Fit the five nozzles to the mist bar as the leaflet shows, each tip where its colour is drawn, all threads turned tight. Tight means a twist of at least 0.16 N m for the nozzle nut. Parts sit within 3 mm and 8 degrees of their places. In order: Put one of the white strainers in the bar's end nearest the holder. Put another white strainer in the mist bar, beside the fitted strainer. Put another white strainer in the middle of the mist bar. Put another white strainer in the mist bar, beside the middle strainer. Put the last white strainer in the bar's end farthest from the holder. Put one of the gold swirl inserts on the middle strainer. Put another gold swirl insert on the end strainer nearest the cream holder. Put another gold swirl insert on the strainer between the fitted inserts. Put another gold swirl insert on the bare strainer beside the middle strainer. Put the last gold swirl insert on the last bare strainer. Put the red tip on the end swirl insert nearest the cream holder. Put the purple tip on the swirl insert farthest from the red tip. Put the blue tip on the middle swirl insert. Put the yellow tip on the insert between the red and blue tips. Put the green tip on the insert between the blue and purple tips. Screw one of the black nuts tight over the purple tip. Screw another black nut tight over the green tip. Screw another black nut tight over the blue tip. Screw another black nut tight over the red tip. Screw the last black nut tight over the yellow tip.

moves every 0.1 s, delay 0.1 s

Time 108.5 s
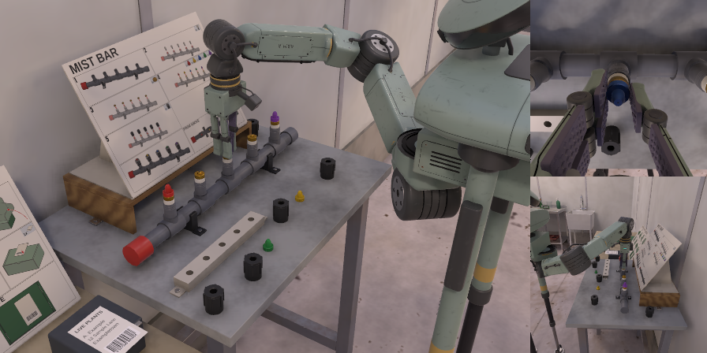C532 R480666550500600500554500584020e562626583

hold
hold
hold
hold
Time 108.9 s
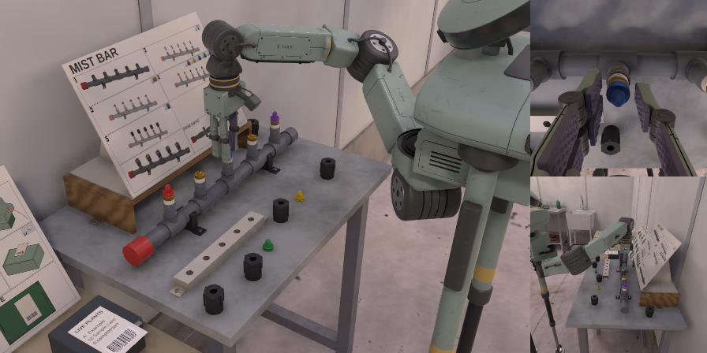C532 R480666550501600500554500584035e561626583

hold
R500493500
R500480500
R506470499
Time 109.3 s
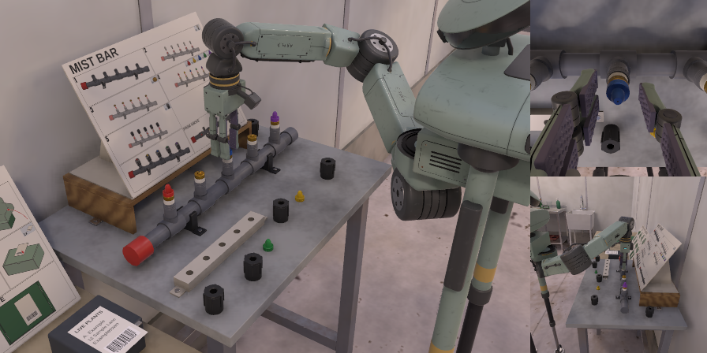C532 R480664550501600500554500584038e561626582

R517466498
R528480498
R537503497e533501506
R540524496e538510510
